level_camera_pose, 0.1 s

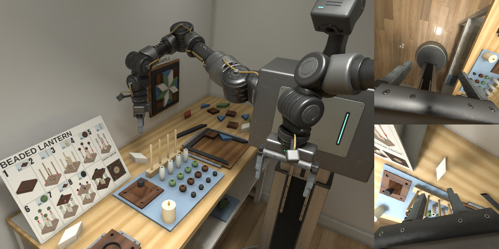R -188 577 1053, 0 100 0, -7 0 100, 49. L 252 447 540, 0 100 0, -84 0 54, 110. Base. Camera 779, 1 47 88, 100 -3 0
R453644513500600500493500600049 L563612385500600500416500554110 B500500500

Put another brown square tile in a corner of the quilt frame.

R453644514500600500493500600049 B444500500
